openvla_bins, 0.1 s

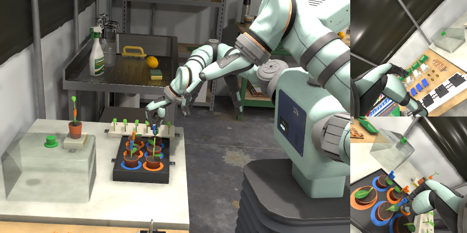R -72 35 1334, -7 91 40, -100 -8 1, 0, tips 13 33 104, 14 45 106, 5 37 54. L 70 -12 723, -6 91 40, 99 1 14, 81, tips 13 10 103, 18 -89 104, 3 -90 105. Base. Camera 704, 7 -92 -40

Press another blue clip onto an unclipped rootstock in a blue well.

128 129 127 128 128 128 0 128 128 128 128 129 128 128 128 128 128 128 128 128 128 128 255 128 128 128 128 128 128 128 128 128 128 128 128
